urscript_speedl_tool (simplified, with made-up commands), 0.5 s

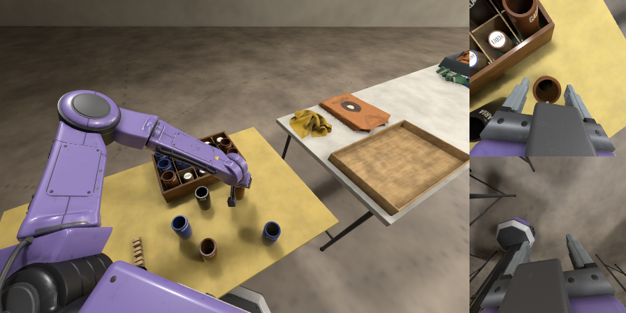R 595 483 2, 0 100 0, 92 0 -39, 72. L 16 600 392, 12 91 39, 95 0 -31, 72. Base. Head 18 49. Camera 702, 0 75 66, 100 0 0

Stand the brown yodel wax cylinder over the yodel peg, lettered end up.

right: speedl(in_tool([0.000, 0.000, 0.000, 0.00, 0.00, 0.00]), a=5)
right: rq_move(59)
left: speedl(in_tool([0.000, 0.000, 0.002, 0.00, 0.00, 0.00]), a=5)
left: rq_move(109)
set_base([0.000, 0.000, 0.000])
set_head([0.00, 0.00])
